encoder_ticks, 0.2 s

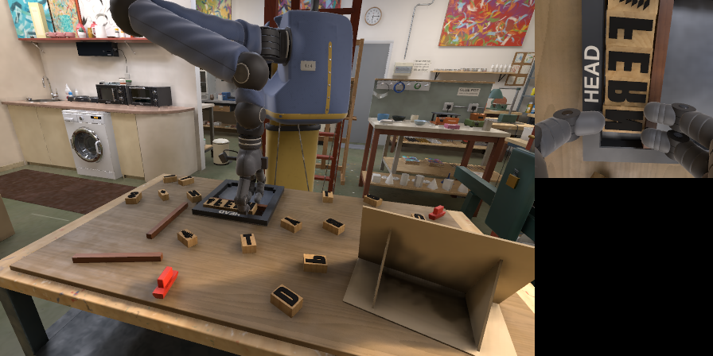R joints 98 58 -117 110 -70 -2 -12, 665 -407 922, -3 0 -100, -88 47 3, 39, tips 0 -32 159, 15 30 160, -15 30 160. Torso joints 803. Base. Camera 1318 -522 1266, -90 23 -36, 24 97 3
3164,2704,712,3297,1249,2030,1915,39,0,-32,159,15,30,160,-15,30,160,803,0,0,2048

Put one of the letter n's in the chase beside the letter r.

3163,2706,711,3298,1251,2028,1914,24,0,-29,157,15,28,159,-15,27,159,803,0,0,2048
